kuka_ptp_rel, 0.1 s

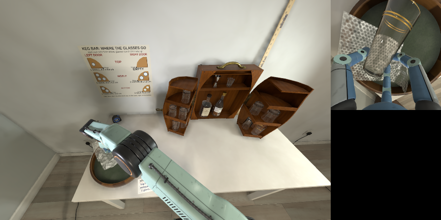R joints -53 67 46 -17 64 -141, 445 522 99, 16 -11 -98, -92 -37 -11, 46, tips 0 -48 147, 18 14 149, -17 14 149. Torso joints 306. Base. Head -3 43. Camera 53 206 784, 73 -4 -68, -5 -100 0

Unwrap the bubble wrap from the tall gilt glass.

PTP_REL {A1 -0.07, A2 -0.82, A3 0.53, A4 0.04, A5 0.29, A6 -0.03}
GRIP(31.0)
